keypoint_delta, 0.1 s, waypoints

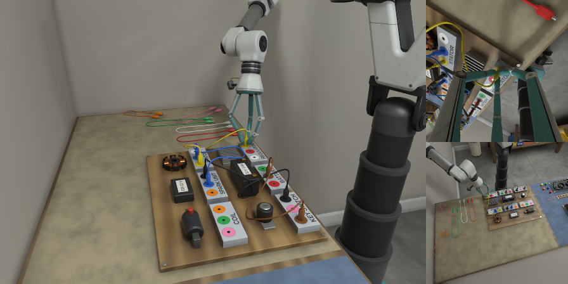R 102 437 897, -6 94 -34, 97 13 19, 6, tips 0 -9 198, 7 5 198, -9 6 200. Base. Camera 474, 0 44 90, 100 0 0

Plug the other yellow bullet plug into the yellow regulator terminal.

R500499500505500500494498498t500496499i504503499m495503499 B500499500
